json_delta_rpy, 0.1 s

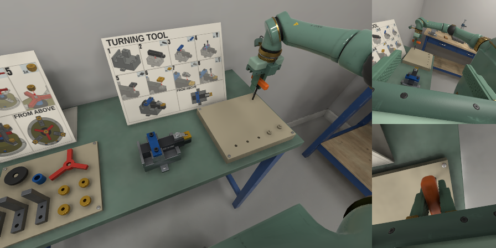R 540 -480 62, 0 0 -100, 0 -100 0, 17. L 394 227 355, 5 -100 -7, -99 -5 12, 110. Base. Head -21 50. Camera 130 -28 482, 60 -23 -76, -36 -93 0

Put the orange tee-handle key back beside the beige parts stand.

{"right": {"grip": 0.29}}
